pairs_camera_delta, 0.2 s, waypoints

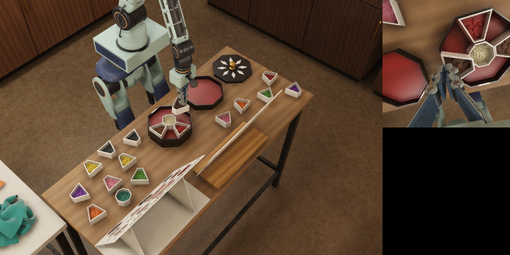R -36 -117 1816, -2 62 79, -66 58 -47, 2. Base. Camera 1479, 1 -62 -78

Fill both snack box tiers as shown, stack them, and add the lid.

position x=+1 y=+8 z=+9 rotation rx=+0.0 ry=+0.0 rz=+0.0 grip=-2
